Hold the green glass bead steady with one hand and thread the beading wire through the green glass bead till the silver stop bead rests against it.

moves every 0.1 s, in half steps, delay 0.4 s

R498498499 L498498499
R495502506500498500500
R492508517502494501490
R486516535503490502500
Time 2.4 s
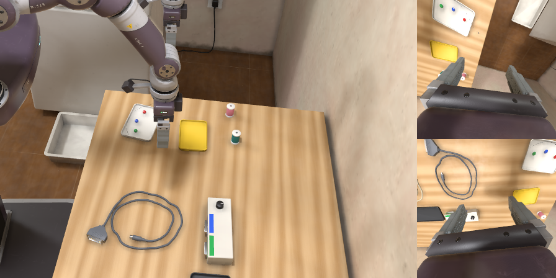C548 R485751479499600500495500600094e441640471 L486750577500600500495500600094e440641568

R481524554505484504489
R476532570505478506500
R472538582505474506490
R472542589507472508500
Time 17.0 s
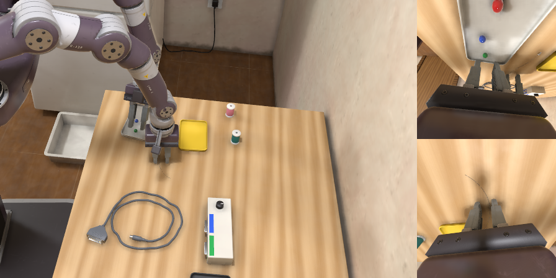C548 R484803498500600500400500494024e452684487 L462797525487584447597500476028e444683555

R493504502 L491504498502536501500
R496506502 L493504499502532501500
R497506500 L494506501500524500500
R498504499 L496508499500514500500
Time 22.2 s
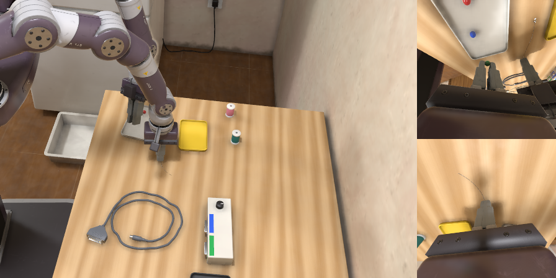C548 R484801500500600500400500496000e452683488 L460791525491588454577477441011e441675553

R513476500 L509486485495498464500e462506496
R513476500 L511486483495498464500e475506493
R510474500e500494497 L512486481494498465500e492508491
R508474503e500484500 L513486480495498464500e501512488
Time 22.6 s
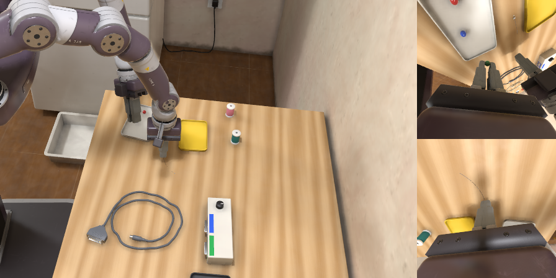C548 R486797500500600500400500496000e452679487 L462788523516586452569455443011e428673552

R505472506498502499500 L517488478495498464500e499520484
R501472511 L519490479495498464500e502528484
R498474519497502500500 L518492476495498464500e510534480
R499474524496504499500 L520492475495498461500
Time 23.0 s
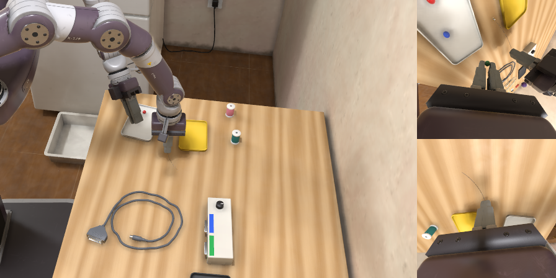C548 R489792500500600500400500496000e452676487 L464786520537578450557438446011e422674551

R497476530494506498500 L524496473495498461500
R496478538493506499500e495496516 L523496470494498462500e526552467
R498480542493506499500 L523498470495498464500
R497480543491506498500 L527500468495496464500
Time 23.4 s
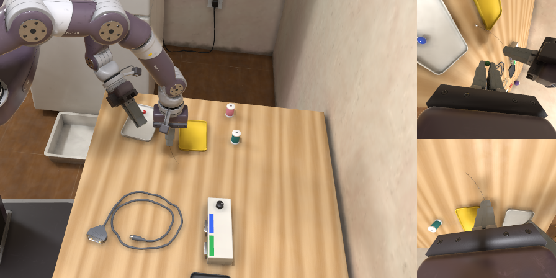C548 R490786503500600498400500497000e451672488 L469783515560562449537422449011e423679547

R496478545491506498500 L530498465494498462500
R494480544493508499500 L527498465495498464500
R497482540494508498500 L530500465496498466500
R496486535494506498500 L530500465494498468500
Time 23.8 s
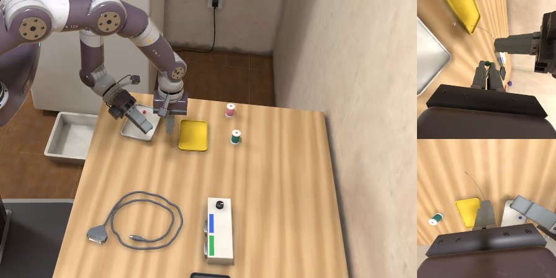C548 R490781510501600493400501502000e449671494 L475783510575541449514414451011e426690541

R498486529496504499500 L526502470495498474500
R497488523496502499500 L522504474496498482500
R497492518497502500500 L517504481497500490500
R497494510 L510502487
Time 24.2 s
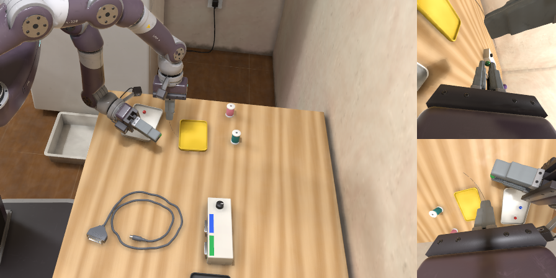C548 R489777520502599487400503508000e446671501 L483783503585518450491412454011e424705535

L502502494
L500500497501500498500
hold
hold
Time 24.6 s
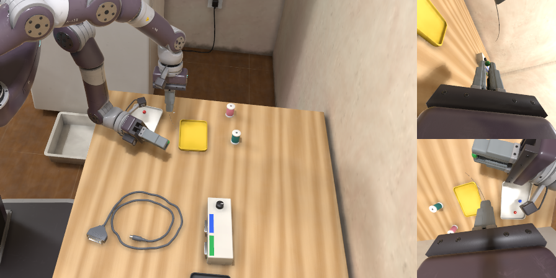C548 R489775525502599483401504510000e444673505 L488784498587503451478413456011e423715533

hold
hold
L498498499
hold
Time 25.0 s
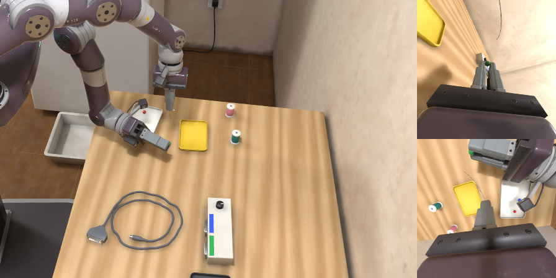C548 R489775526502599484401503510000e444673505 L489785497587503451477414455011e423716533

hold
R500498500501506498500
R503498500503512500500
R507500501506520499500
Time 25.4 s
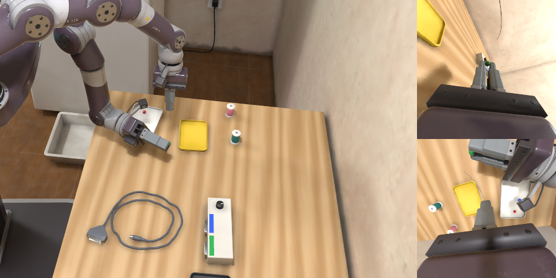C548 R489775526502599484401503510000e444673505 L489785497587503451477413455011e423716532

R509500502507526498500
R510500500510532497500
R510500497510534497500
R511500496510534497500
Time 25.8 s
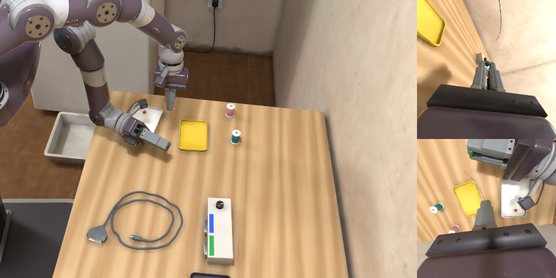C548 R489775526501599484401503514000e444673505 L489785497587503451477413455011e423716532

R512500494511532499500
R511500493511532499500
R509500495510530497500
R506498495507522498500
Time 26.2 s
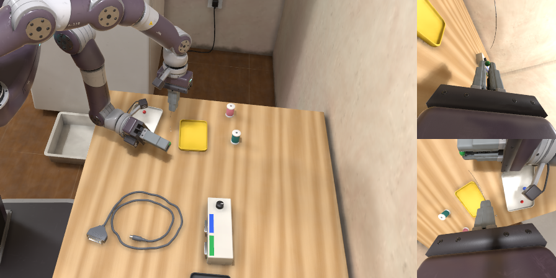C548 R492775526500600490407503537000e446674503 L489785497587503451478413455011e423716532

R502498494503514500500
hold
hold
R497498500501500498500
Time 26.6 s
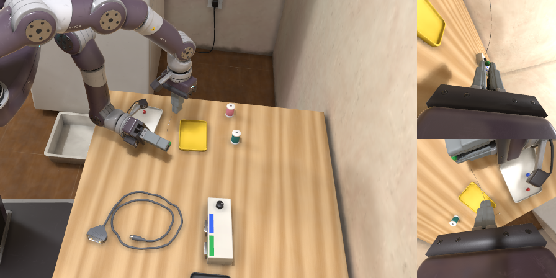C548 R495776525500600498419501559000e448674499 L489785497587503451478413455011e423716532

hold
R498498499500500500500
hold
hold
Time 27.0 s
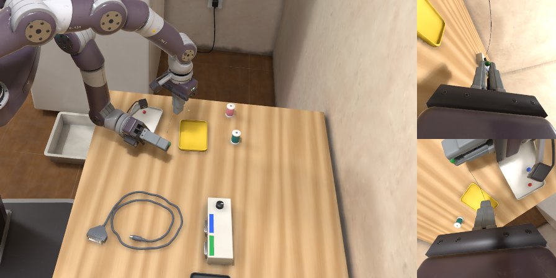C548 R495776524500600499423500564000e448674499 L489785497587503451478413455011e423716532

hold
hold
hold
hold
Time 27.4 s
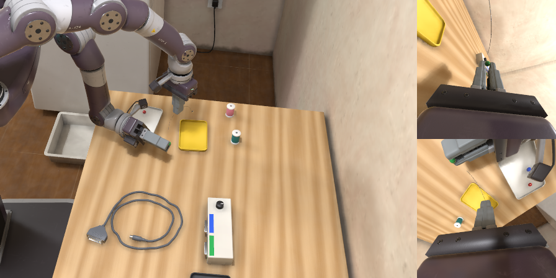C548 R495776524500600500423500564000e448674499 L489785497587503451478413455011e423716532

hold
hold
hold
hold
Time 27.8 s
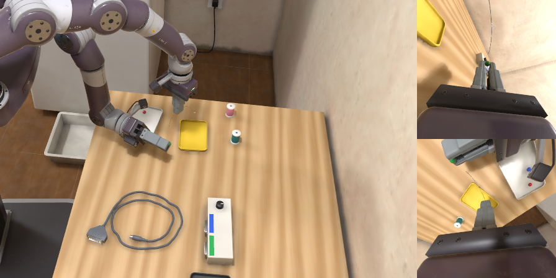C548 R495776524500600500423500564000e448674499 L489785497587503451478413455011e423716532

hold
hold
R497500498
R493502492500498500500
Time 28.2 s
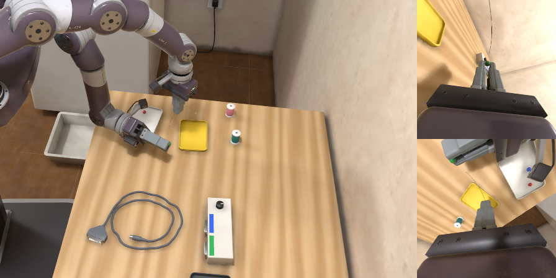C548 R495776524500600500423500564000e448674499 L489785497587503451478413455011e423716532

R491504488500496500500
R488504486500496500500
R490504487500496500500
R493502489
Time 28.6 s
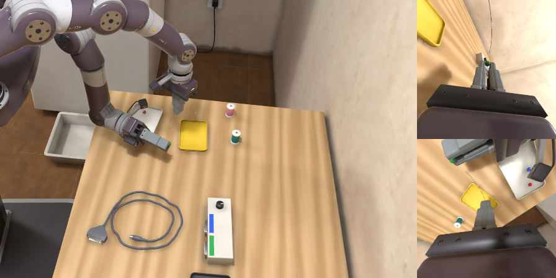C548 R495776524500600500423500564000e448674498 L489785497587503451478413455011e423716532

R498502493500498500500
R502500494
hold
R498498499
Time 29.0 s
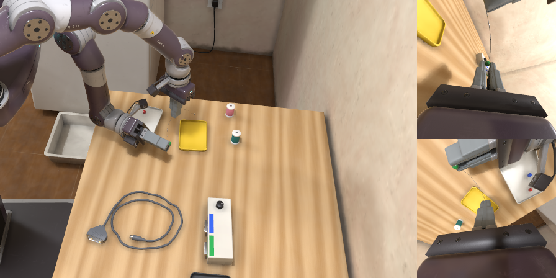C548 R493777522500600500421500561000e448672497 L489785497587503451477413455011e423716532

hold
hold
hold
hold
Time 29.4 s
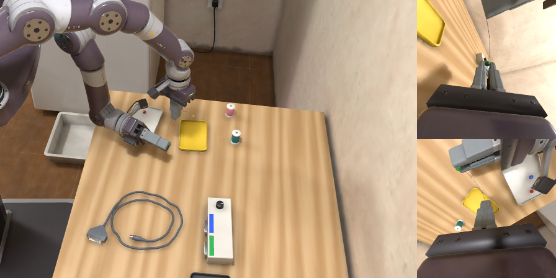C548 R494778520500600500421500561000e449673497 L489785497587503451478413455011e423716532

hold
hold
hold
R498500496500498500500
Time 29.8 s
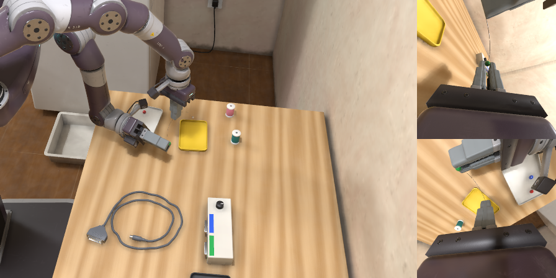C548 R494778520500600500421500561000e449673497 L489785497587503451478413455011e423716532

hold
R498500496500498500500
hold
hold
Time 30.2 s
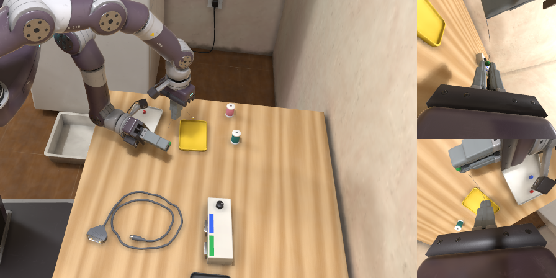C548 R494778520500600500421500561000e449673497 L489785497587503451478413455011e423716532

hold
hold
hold
R498498499500498500500
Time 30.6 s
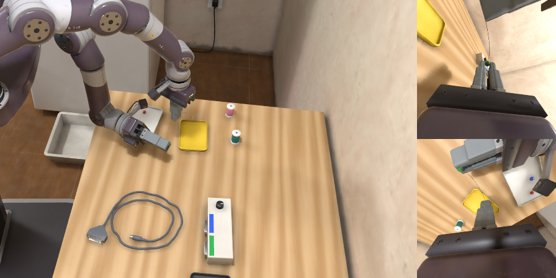C548 R494778520500600500420500560000e449673496 L489785497587503451478413455011e423716532

R498498496500496500500
hold
R498498496500496500500
R498500496
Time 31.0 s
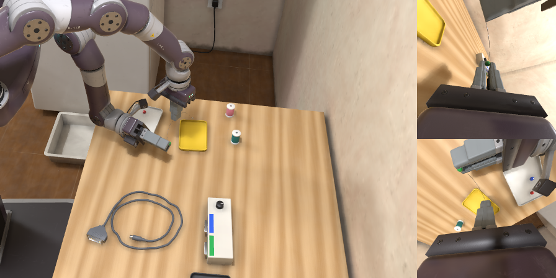C548 R494778520500600500420500560000e449673496 L489785497587503451478413455011e423716532

R498500496500496500500
R498500496
R498502496
R500502497
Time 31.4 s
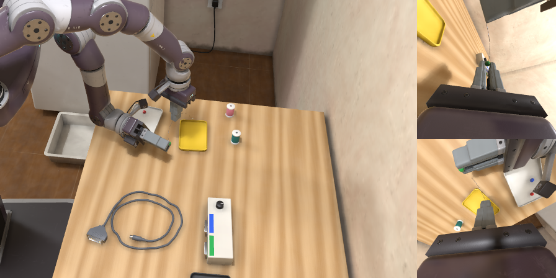C548 R494778519500600500418500557000e449673496 L489785497587503451478413455011e423716532

R500502497
R501502496
hold
R499498494
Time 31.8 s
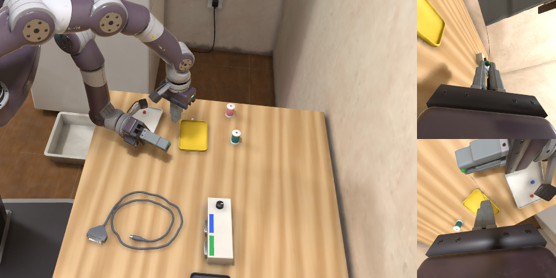C548 R494779518499600500417500556000e449673496 L489785497587503451478413455011e423716532

R496498492
hold
hold
hold
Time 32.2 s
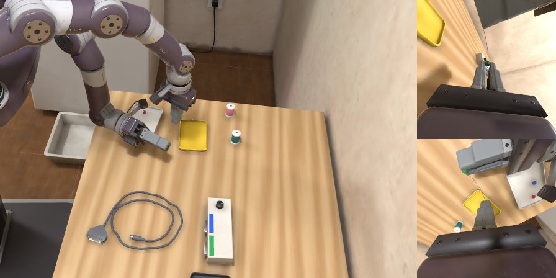C548 R494780518499600500417500556000e449674495 L489785497587503451478413455011e423716532

hold
hold
hold
hold
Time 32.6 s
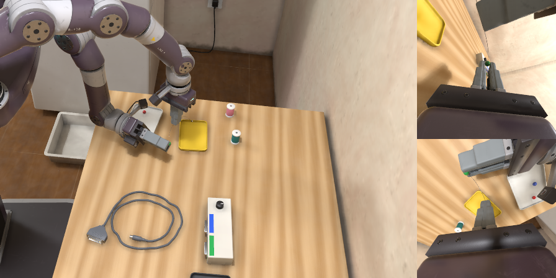C548 R494780516500600500417500556000e450673495 L489785497587503451477413455011e423716532

R498500496
R496502492501498498500
R494502488501494498500
R494502485500490500500
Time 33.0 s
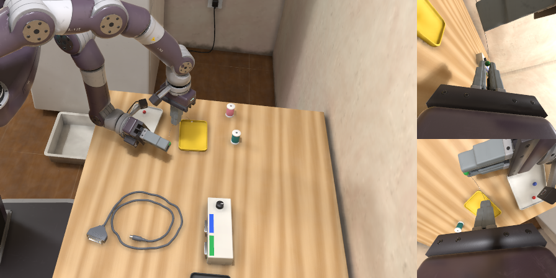C548 R494780517499600500417500556000e449673495 L489785497587503451478413455011e423716532

R492502484498484499500
R491502485498480499500
R488502486500478500500
R488502486499476502500
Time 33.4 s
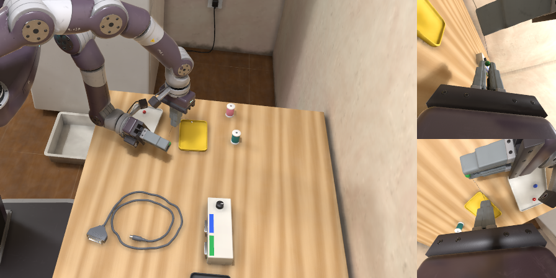C548 R493780515500600500416500554000e450673494 L489785497587503451477413455011e423716532

R491502485500476500500
R492502484500478500500
R491500483500478500500
R492500484500480500500
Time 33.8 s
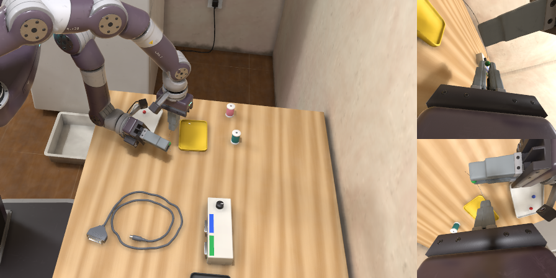C548 R492781512500600500409500541000e450671492 L489785497587503451477413455011e423716532

R494500488500484500500
R495500491500488500513
hold
hold
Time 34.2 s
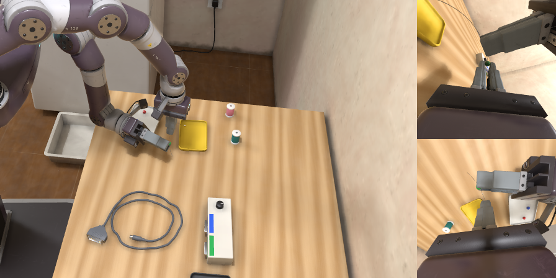C548 R490782508500600500403500525000e450670491 L489785497587503451477413455011e423716532

hold
hold
R499488502
R499476502500500500505
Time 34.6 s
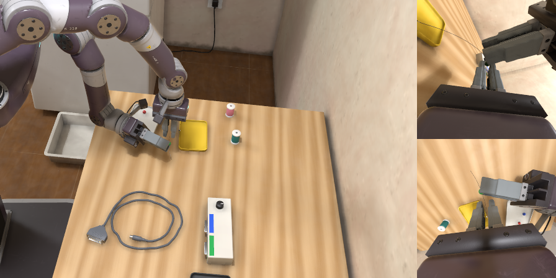C548 R490782506500600500401500516013e450670490 L489785497587503451478413455011e423716532

R497464500
R496458495503496500504
R497466480513490500500
R498480463520486500504
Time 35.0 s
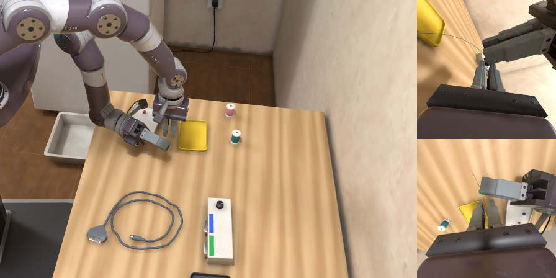C548 R490781506500600500401500516013e450669490 L489785497587503451478413455011e423716532

R501492453526484500500
R500500447527482501500
R501510450526482500500
R501520460524482498500
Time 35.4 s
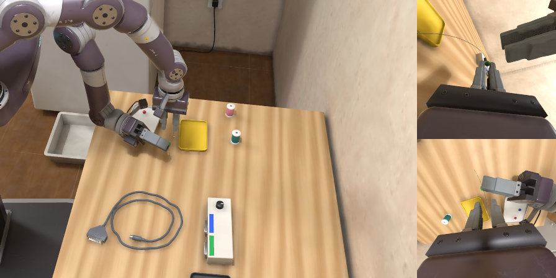C548 R489774505500600505401500512022e448662486 L489785497587503451477413455011e423716532

R499532469518486499500
R500538477514490498503
R499534484511492499500
R499522489508494499500
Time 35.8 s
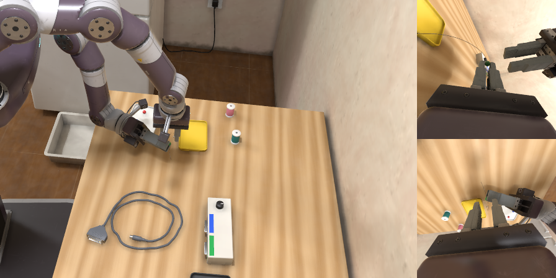C548 R490773495499598522400498501026e451662473 L489785497587503451478413455011e423716532

R498510493
hold
hold
hold
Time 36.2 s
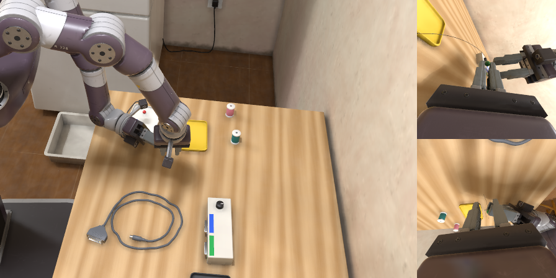C548 R491782489496593536400499490029e453671465 L489785497587503451478413455011e423716532

hold
R499498502
hold
R498498503
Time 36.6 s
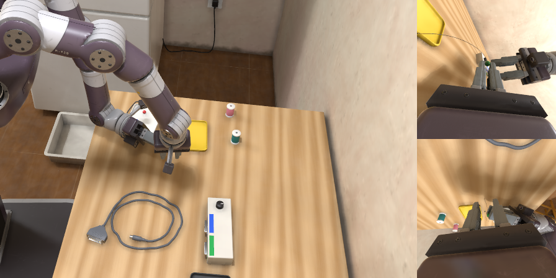C548 R490783488496593537401500489029e453672464 L489785497587503451477413455011e423716532

hold
R499498502
hold
hold
R498502503500500500497
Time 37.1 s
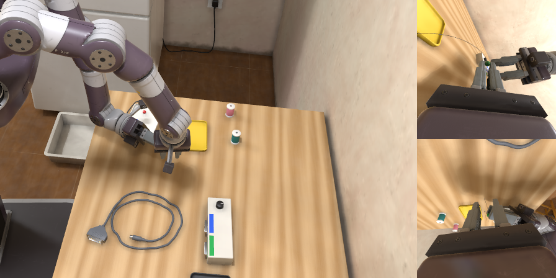C548 R491783488496593537401500489029e453672464 L489785497587503451478413455011e423716532

R498508506500500500496
R499516507
R500522510
R499526512
R500524510500500500497
R499518507
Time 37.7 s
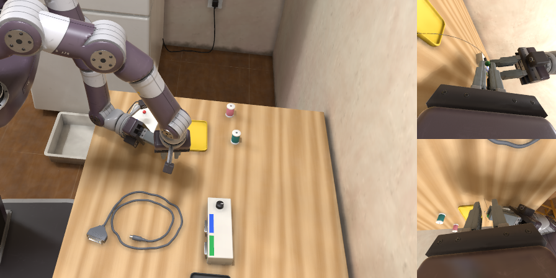C548 R491784489496593537401500489025e453673465 L489785497587503451478413455011e423716532

R498512506
hold
hold
hold
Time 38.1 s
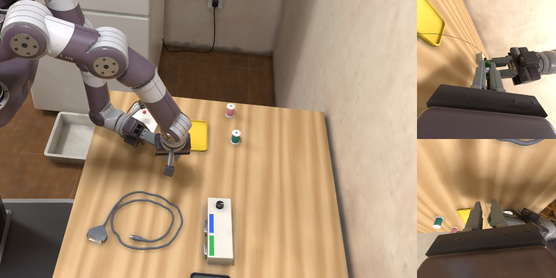C548 R491790491495593537401499489022e454679466 L489785497587503451478413455011e423716532

R497498500500500500478
hold
hold
hold
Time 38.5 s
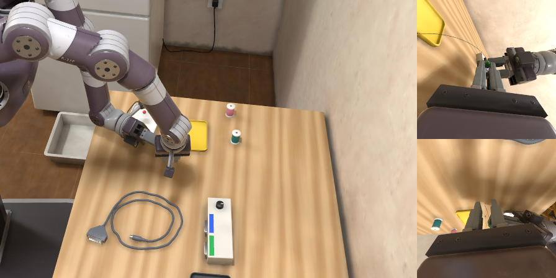C548 R491792491495593537401499489022e454681467 L489785497587503451477413455011e423716532

hold
R500500497
R501502493
R501504486
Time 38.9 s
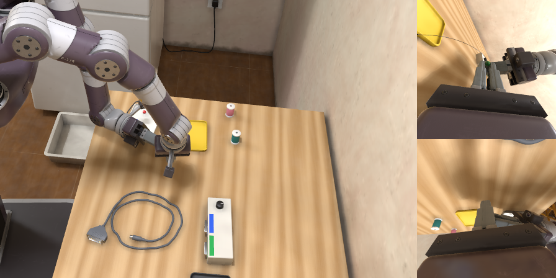C548 R491792491495593537401499489000e454681466 L489785497587503451478413455011e423716532

R500504480
R500506477
R500508477
R500508477
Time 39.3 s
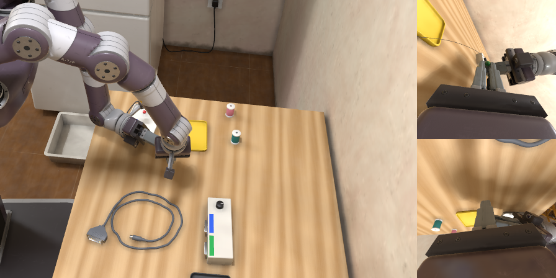C548 R491792490495593537401499489000e455681466 L489785497587503451478413455011e423716532

R501506476
R501504476
R500504474
R499500472
